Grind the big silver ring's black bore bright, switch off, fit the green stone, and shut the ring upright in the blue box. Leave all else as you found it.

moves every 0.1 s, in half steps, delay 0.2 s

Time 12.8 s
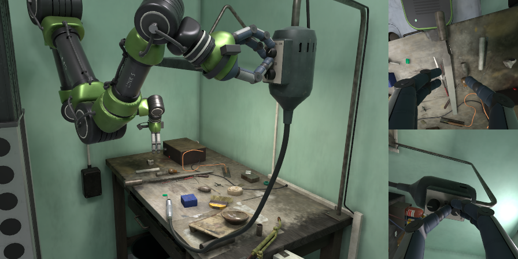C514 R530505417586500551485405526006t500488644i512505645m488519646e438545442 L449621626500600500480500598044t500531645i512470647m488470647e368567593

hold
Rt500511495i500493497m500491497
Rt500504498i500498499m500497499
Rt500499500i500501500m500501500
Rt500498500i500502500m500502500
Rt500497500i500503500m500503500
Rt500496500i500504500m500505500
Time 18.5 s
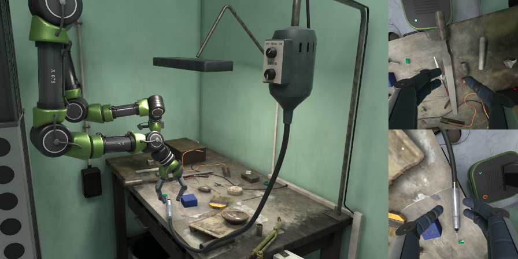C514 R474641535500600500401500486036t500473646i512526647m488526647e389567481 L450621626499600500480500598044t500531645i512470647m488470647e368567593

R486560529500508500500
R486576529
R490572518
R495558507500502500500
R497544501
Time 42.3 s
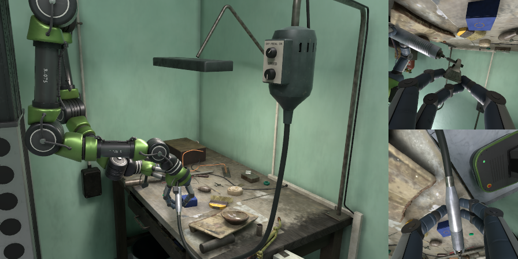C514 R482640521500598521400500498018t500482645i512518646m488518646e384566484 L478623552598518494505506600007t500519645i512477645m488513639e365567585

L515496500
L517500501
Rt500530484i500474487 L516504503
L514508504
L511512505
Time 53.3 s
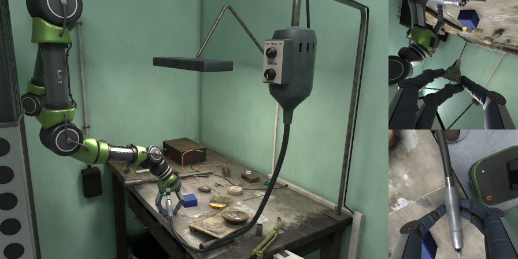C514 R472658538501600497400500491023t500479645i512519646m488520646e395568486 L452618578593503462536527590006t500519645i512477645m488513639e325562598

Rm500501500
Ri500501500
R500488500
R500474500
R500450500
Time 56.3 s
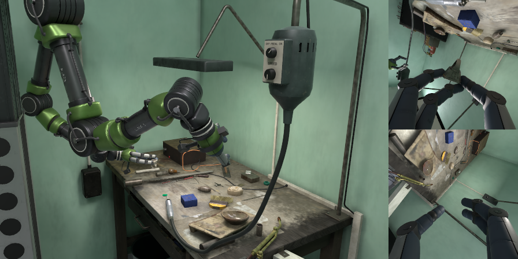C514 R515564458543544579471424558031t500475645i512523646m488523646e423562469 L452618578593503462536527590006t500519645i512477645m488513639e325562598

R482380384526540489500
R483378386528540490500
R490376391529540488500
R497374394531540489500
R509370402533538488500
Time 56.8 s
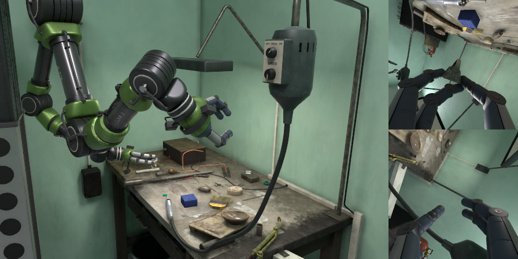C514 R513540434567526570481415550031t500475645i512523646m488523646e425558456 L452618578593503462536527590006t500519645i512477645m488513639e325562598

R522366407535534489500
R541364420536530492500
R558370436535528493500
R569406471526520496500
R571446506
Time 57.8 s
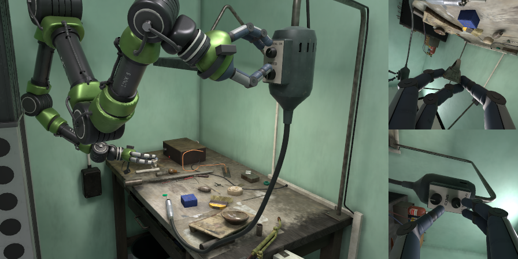C514 R529505414587501550486404525031t500475645i512523646m488523646e437545441 L452618578593503462536527590006t500519645i512477645m488513639e325562598

hold
hold
Rm500501501
Rt500498501
R499498506t500504500i500496500m500496500
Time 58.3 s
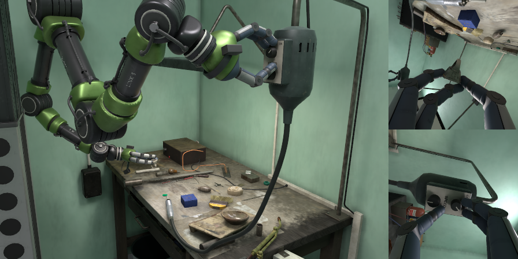C514 R531505415587500550485404525030t500476645i512523646m488523646e438545441 L452618578593503462536527590006t500519645i512477645m488513639e325562598

R503494508m500495500
R506492511500502500500t500505500i500496500m500495500
Rt500504500i500501500m500495500
Rt500504500m500495500
Rt500505500m500495500
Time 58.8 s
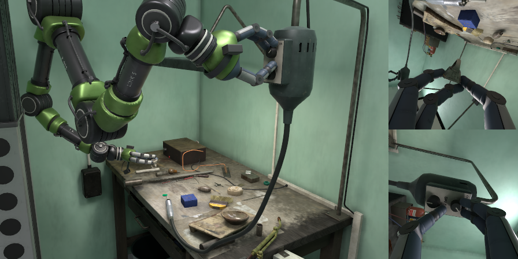C514 R531505415587500549486404525023t500480645i512520646m488519646e438545441 L452618578593503462536527590006t500519645i512477645m488513639e325562598

Rm500495500
Rt500504500m500495500
Rt500504500m500495500
Rt500504500m500495500
Rt500499500m500495500
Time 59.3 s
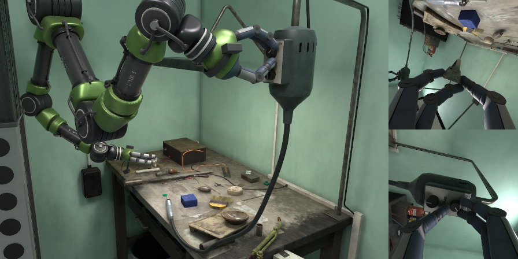C514 R531504415587500549486404525015t500485645i512521646m488513647e438545442 L452618578593503462536527590006t500519645i512477645m488513639e325562598

Rt500499500m500494500
R506498507490498493500m500494500
R506500507470498483500t500501499m500498499
R506500507444500468500t500508497i500496499m500495497
R506500507419500455500t500514494i500491497m500490495
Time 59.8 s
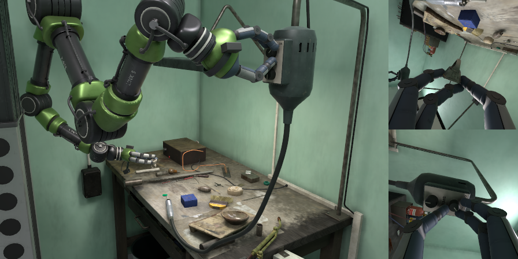C514 R531504415587500549484405528015t500483646i512522646m488509647e438545442 L452618578593503462536527590006t500519645i512477645m488513639e325562598

R504498506400500444500t500517493i500488496m500487494
R504498506388500437500t500514494
R501498507382500435500
R501500507381502432500i500489497m500490496
R501500507386502436500
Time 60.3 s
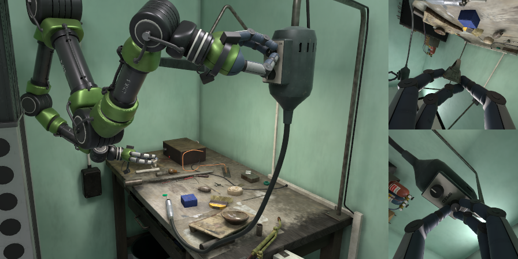C514 R532504415587499550458445572007t500489644i512519645m488506645e433552449 L452618578593503462536527590006t500519645i512477645m488513639e325562598

R501502507397502441500
R502504505413502450500
R503506503430502459500
R504506502451504473500
hold
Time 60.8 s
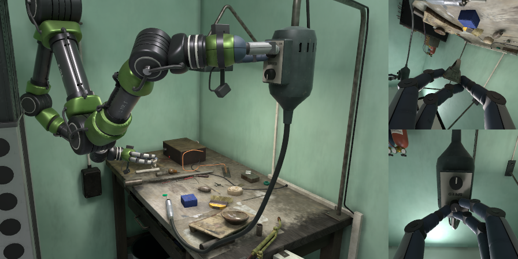C514 R531503416586500551451524584007t500488644i512519645m488506645e427557455 L452618578593503462536527590006t500519645i512477645m488513639e325562598

hold
hold
R506508501498500499500
hold
hold
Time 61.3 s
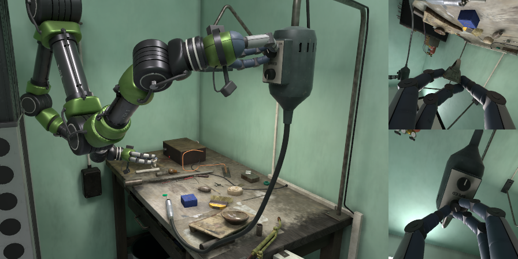C514 R531502416587500550455542579007t500488644i512519645m488506645e427557456 L452618578593503462536527590006t500519645i512477645m488513639e325562598

hold
Rt500510496i500492498m500493497
Rt500503499i500497499m500498499
Rt500499500i500501500m500501500
Rt500498500i500502500m500502500
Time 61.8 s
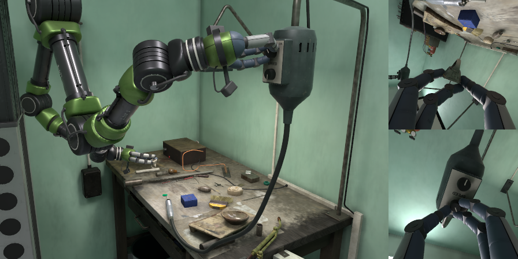C514 R531502416587499550455542579007t500488644i512519645m488506645e427557456 L452618578593503462536527590006t500519645i512477645m488513639e325562598

Rt500497500i500503500m500503500
Rt500496500i500505500m500504500
Rt500485501i500515501m500521501
R504506500t500481501i500519501m500526500
Rt500481501i500519501m500526500
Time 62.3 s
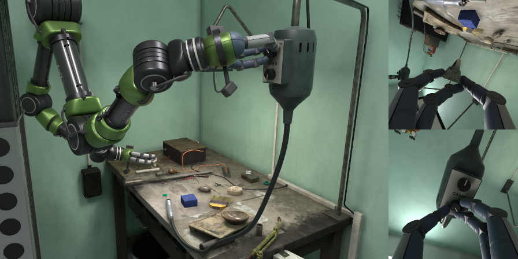C514 R531503416587499550455542579014t500484644i512522645m488509645e427557456 L452618578593503462536527590006t500519645i512477645m488513639e325562598

Rt500487500i500515501m500520500
R500498504t500498500i500511501
R487498499t500504501m500506501
R476498494t500506501i500506502m500497501
R475498492i500501501m500491501
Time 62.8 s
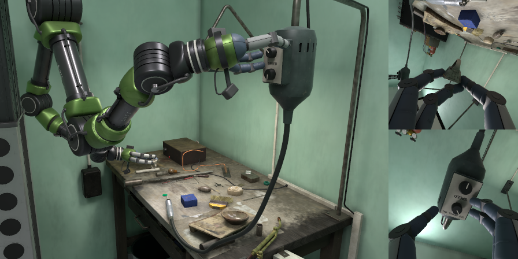C514 R532504415587500550455542579058t500464645i512539645m488539645e427557456 L452618578593503462536527590006t500519645i512477645m488513639e325562598

Ri500491501m500490501
Ri500487500
Ri500487500m500496500
R496498500
hold
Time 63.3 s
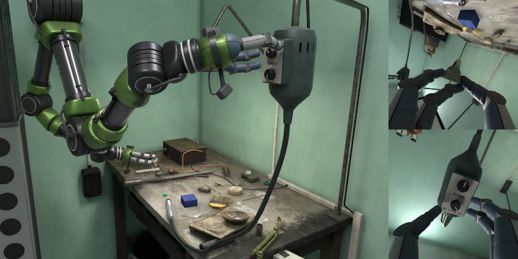C514 R529504414587500550455542579046t500470646i512535647m488531647e426557456 L452618578593503462536527590006t500519645i512477645m488513639e325562598

R484498496
R462498482
R440518488508496506500
R426556514524486519500
R428594546541478531500
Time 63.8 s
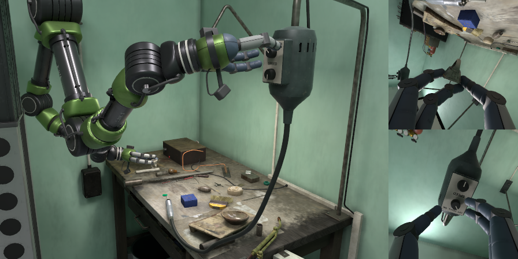C514 R526504412587500549455542579043t500470646i512530647m488530647e424558455 L452618578593503462536527590006t500519645i512477645m488513639e325562598

R439618572553470540500
R454626587559468545500
R466626594563466546500
R477624599565466547500
R485620602566468550500
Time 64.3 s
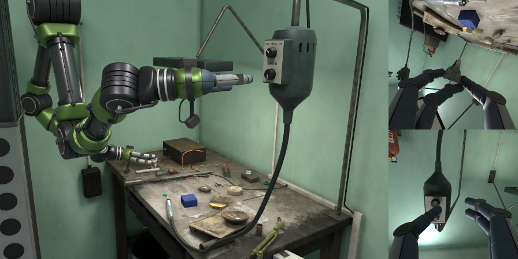C514 R514523422578501563437506577043t500470646i512530647m488530647e415563465 L452618578593503462536527590006t500519645i512477645m488513639e325562598

R490616605565468552500
R493612608562468553500
R493610612562468553500
R494606615562470554500
R493604619559470556500
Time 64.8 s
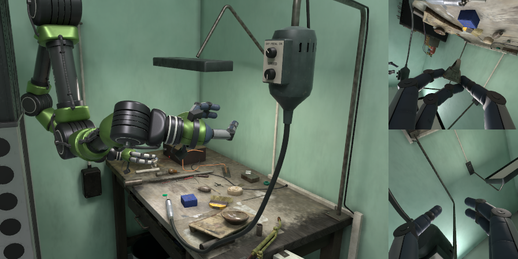C514 R511547443563493578430452552043t500470646i512530647m488530647e410566474 L452618578593503462536527590006t500519645i512477645m488513639e325562598

R491602622558470557500
R488600625555470560500
R485600628554470562500
R479598630551470565500 L508498497t500475488i500533485
R476596633548470566500 L527498488
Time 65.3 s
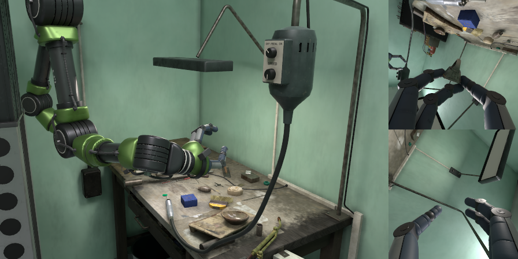C514 R510568467551481584450414511043t500470646i512530647m488530647e408567480 L452618578593503462536527590006t500519645i512477645m488513639e325562598

R469592635545470567500 L545496480
R464590635543472568500 L558496477
R456588633540472569500 L560496476
R450586633536472570500 L561496474
R442584632533472571500 L551496478
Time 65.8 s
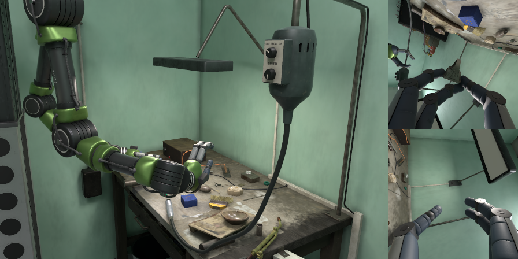C514 R505586494544474586495404474043t500470646i512530647m488530647e406567484 L459618575593503462536527590006t500518645i512477646m488513639e332564598

R435580631530472572500
R428578628528472573500 L513498495
R421574625525474574500
R413572622522474575500
R408570619520476576500
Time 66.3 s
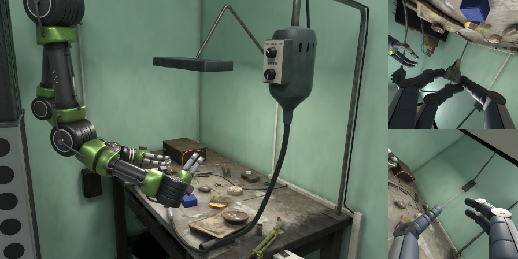C514 R493603520540475588546422457043t500470646i512530647m488530647e403567487 L467617572593503462536527590006t500518645i512477646m488513639e338565597

R402566617516476579500
R398564613516478581500
R398558607513480582500
R401552599512484583500
R419540578509488571500
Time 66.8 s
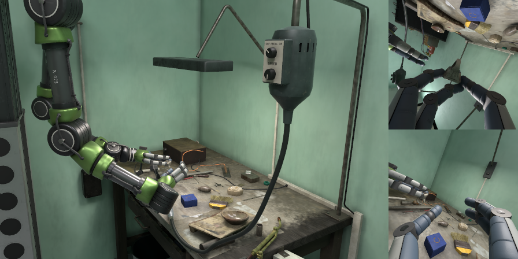C514 R477616542537483591581459459043t500470646i512530647m488530647e400568488 L467617572593503462536527590006t500518645i512477646m488513639e338565597

R447524549506494548500
R474510521
hold
hold
hold
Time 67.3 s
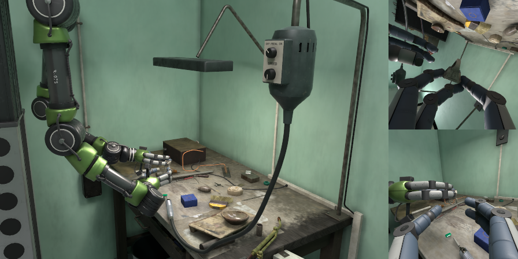C514 R462623556536494593593500464043t500470646i512530647m488530647e397568488 L467617572593503462536527590006t500518645i512477646m488513639e338565597

R509494519503500497500
R518492538
R525490550504500495500
R523492549503498497500
R519492543
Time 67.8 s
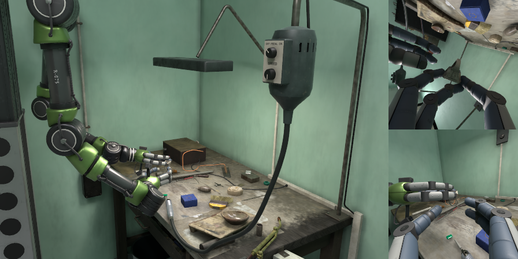C514 R464623560536492593593500464043t500470646i512530647m488530647e400568489 L467617572593503462536527590006t500518645i512477646m488513639e338565597

R513494536
R508496523
hold
hold
hold
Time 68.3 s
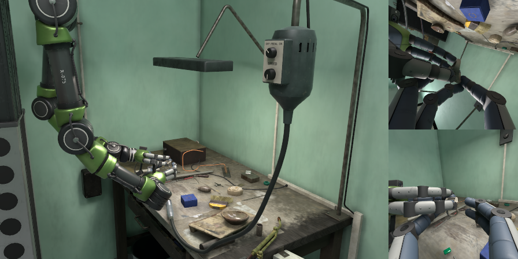C514 R467622567535490593594500465043t500470646i512530647m488530647e405567491 L467617572593503462536527590006t500518645i512477646m488513639e338565597

R499498502t500505500i500495499m500496500
R498498504i500494499m500495500
Rt500506500i500494500m500495500
Rt500506500i500495500m500495500
Rt500506500i500495500m500495500
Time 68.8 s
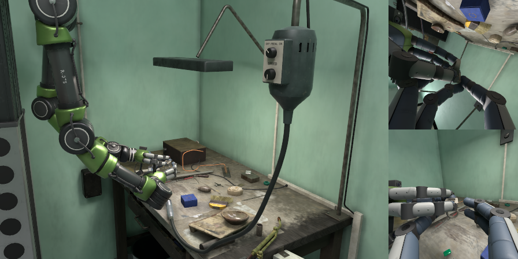C514 R468622568535490593594500465035t500474646i512525646m488526647e405567491 L467617572593503462536527590006t500518645i512477646m488513639e338565597

Rt500506500i500495500m500495500
Rt500506500i500495500m500495500
Rt500501500i500495500m500495500
Ri500495500m500495500
Rt500503499i500499500m500499500
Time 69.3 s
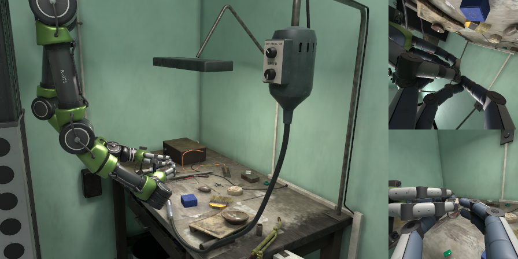C514 R467622568535490593594500465020t500481646i512519647m488519647e405567491 L467617572593503462536527590006t500518645i512477646m488513639e338565597

Rt500516494i500491497m500492497
Rt500527487i500482492m500483493
Rt500534480i500475487m500475488
Rt500532482i500475488
R498498499i500474488
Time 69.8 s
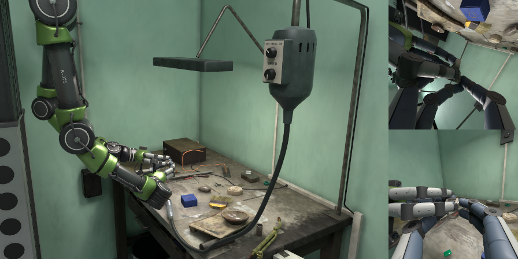C514 R467622568535490593594500465016t500484645i512517647m488517646e405567491 L467617572593503462536527590006t500518644i512476646m488513639e338565597

hold
hold
Lt500487495i500518494m500503497
Lt500499500i500501500m500501500
Lt500502500i500499500m500499500
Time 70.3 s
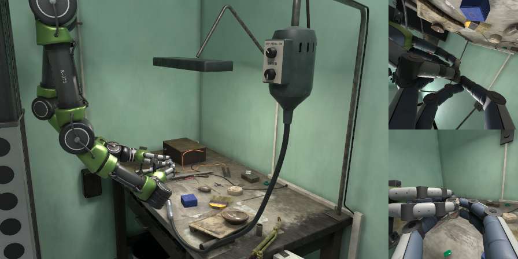C514 R467622568535491593594500465016t500484644i512517646m488517646e405567491 L467617572593503462535527590006t500518644i512476646m488513639e338565597

Lt500503500i500498500m500497500
Lt500504500i500498500m500496500
Lt500508500i500493499m500484503
Lt500511501i500488500m500473506
Lt500507500i500492500m500469506
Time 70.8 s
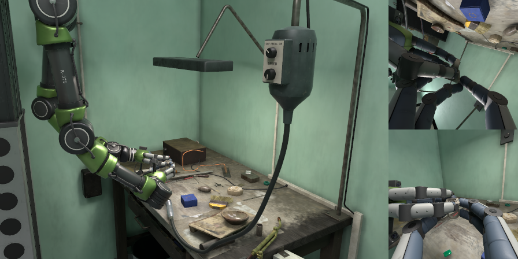C514 R468622568535490593594500465015t500484644i512517646m488517646e405567491 L467617572593503462536527590014t500522645i512472647m488510639e338565597

Lt500504500i500498500m500473504
Lt500501500i500503500m500483502
L498494499i500506500m500490501
Rt500530483m500475488 L498484499
L490474502i500504500
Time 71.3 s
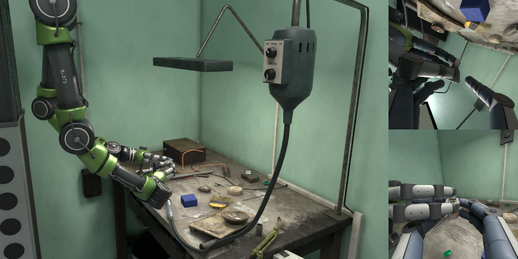C514 R467622568535490593594500465015t500484644i512517646m488517646e405567491 L467617572593503462536527590044t500531645i512465646m488474646e338565597

L475466509
L450464520
L424464531
R500500496500508500500 L424476535487494501500
R503504488500520500500 L449494533462482503500
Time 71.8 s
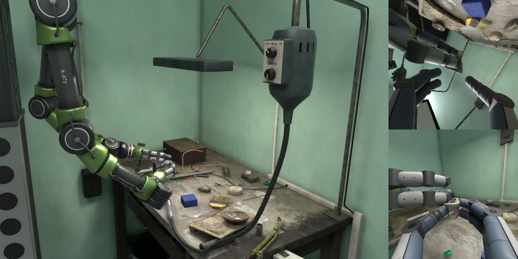C514 R468622568535490593594500465015t500484644i512517646m488517646e405567491 L463612574593503462535527590044t500531645i512470646m488470646e330563598

R504506480499530502500 L483512530441470505500
R506508476499536502500 L505524530428462506500
R508508475498538504500 L516528535426456505500
R508510475499540502500 L518530538425454507500
R508508475499540502500 L520528541426452505500
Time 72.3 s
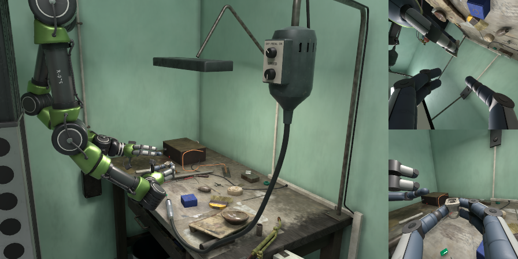C514 R469623565549491587587500451015t500484644i512517646m488517646e397568488 L456612581597496477521554581044t500531645i512470646m488470646e327562601

R508510475499542502500t500529484i500474487 L517530542428450506500
R508508475497542501500 L518530540428448506500
R508508475498540504500 L517530538428446506500
R508508475498540504500 L518530534430446507500
R508508475498540504500 L517532531430446507500
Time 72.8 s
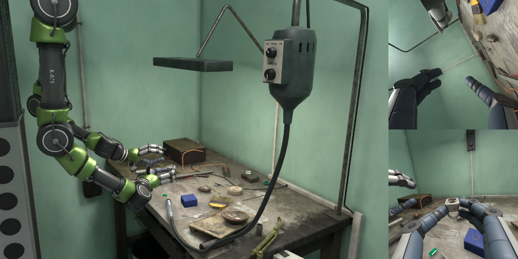C514 R471624561569492572572501431015t500484644i512517646m488517646e390567485 L459617589599496509498586552044t500531645i512470646m488470646e333564600

R507508479499534502500 L516530529430446505500
R504506486 L514532523430444505500
L514530519430444505500
L512532514430444505500
L512530507430444507500
